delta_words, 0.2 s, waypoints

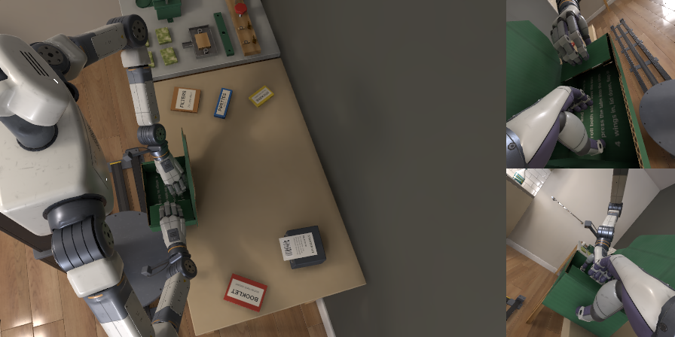R -179 1423 413, -15 79 59, -21 -61 76, 66, tips 15 6 125, 21 86 125, 4 88 125, -12 85 122, -27 87 110. L -188 1472 556, 0 100 -1, -55 1 84, 69, tips 14 -4 124, 21 -88 125, 4 -88 125, -12 -89 121, -27 -91 109. Base. Camera 2268, 7 92 39, 100 -8 0

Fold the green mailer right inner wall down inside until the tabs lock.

R left 1 down 6 away 6 tipnear 3 tipright 1 open 6t500497500i500504500m500502500r500506500l501503500 L down 10 away 4 tipaway 0 close 2t501498501i500500500m500500500l500500500 B500500500
